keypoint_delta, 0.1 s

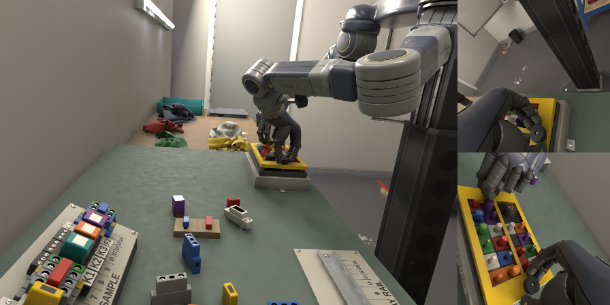R 159 244 1033, 1 100 2, -74 2 -68, 26, tips 14 26 124, 24 67 125, 6 68 125, -10 40 61, -22 40 56. L 170 242 832, 0 100 0, -73 0 -68, 23, tips 15 -27 124, 23 -65 125, 7 -65 124, -10 -43 56, -22 -42 51. Base. Camera 1179, 2 28 96, 100 -8 0

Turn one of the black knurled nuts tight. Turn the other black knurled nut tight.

R501498500485501513510500484t501499500i500501500m500500500r500501503l501499502 L499500501513501486490501513t501499500i501501500m500499500r500500500l500500500 B500500500
